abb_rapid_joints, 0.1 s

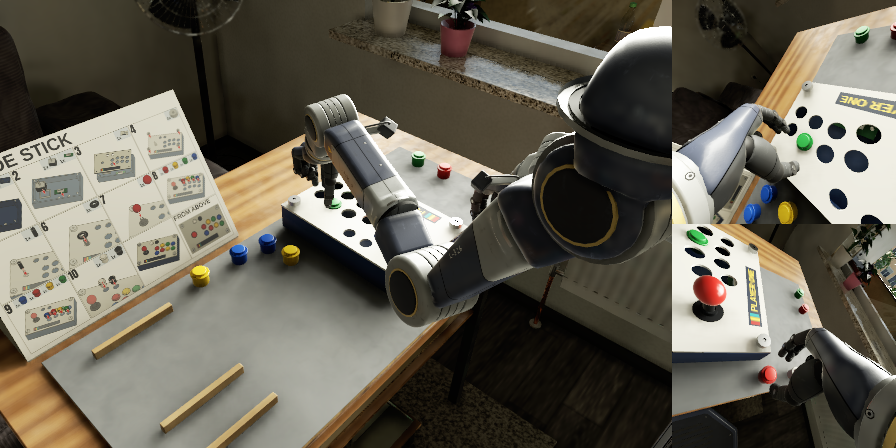R joints 16 -23 -39 121 -43 -79 50, 305 -156 76, 0 0 -100, 83 -55 0, 45, tips 14 17 124, 23 77 126, 6 77 125, -10 40 66, -22 39 60. L joints -13 37 -7 65 13 -67 -13, 574 -1 103, 0 0 -100, -84 54 0, 51, tips 15 -15 125, 24 -76 125, 7 -86 126, -10 -40 66, -22 -39 60. Torso joints 683. Base. Camera -35 630 715, 53 -58 -62, -73 -68 2
T_ROB_R: MoveAbsJ [16.1,-23.0,-38.6,120.5,-42.5,-79.1,50.2], vmax, fine, tool0;
T_ROB_R: g_MoveTo 45.2;
T_ROB_R: Set_thumb [14.4,16.9,124.4];
T_ROB_R: Set_index [23.3,76.9,125.7];
T_ROB_R: Set_middle [6.4,77.1,125.4];
T_ROB_R: Set_ring [-9.8,40.2,66.0];
T_ROB_R: Set_little [-21.6,38.9,59.6];
T_ROB_L: MoveAbsJ [-13.1,37.3,-7.4,65.0,13.5,-67.3,-13.5], vmax, fine, tool0;
T_ROB_L: g_MoveTo 51.5;
T_ROB_L: Set_thumb [15.0,-14.5,124.6];
T_ROB_L: Set_index [23.6,-75.9,125.4];
T_ROB_L: Set_middle [6.6,-86.0,126.4];
T_ROB_L: Set_ring [-10.0,-40.1,66.1];
T_ROB_L: Set_little [-21.5,-39.2,60.0];
Set_torso [683.4];
Set_base [0.0,0.0,0.0];

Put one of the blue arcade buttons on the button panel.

T_ROB_R: MoveAbsJ [16.0,-23.1,-38.6,120.4,-42.6,-78.9,50.3], vmax, fine, tool0;
T_ROB_R: g_MoveTo 45.1;
T_ROB_R: Set_thumb [14.5,16.7,124.4];
T_ROB_R: Set_index [23.3,77.0,125.6];
T_ROB_R: Set_middle [6.4,77.2,125.3];
T_ROB_R: Set_ring [-9.8,40.3,65.8];
T_ROB_R: Set_little [-21.4,38.8,59.7];
T_ROB_L: MoveAbsJ [-7.3,38.5,-6.1,63.8,19.5,-69.7,-25.2], vmax, fine, tool0;
T_ROB_L: g_MoveTo 45.8;
T_ROB_L: Set_thumb [15.1,-16.2,124.6];
T_ROB_L: Set_index [23.6,-76.7,125.3];
T_ROB_L: Set_middle [6.6,-77.2,125.4];
T_ROB_L: Set_ring [-10.3,-40.2,66.3];
T_ROB_L: Set_little [-21.3,-39.3,59.7];
Set_base [-0.1,-0.1,0.0];
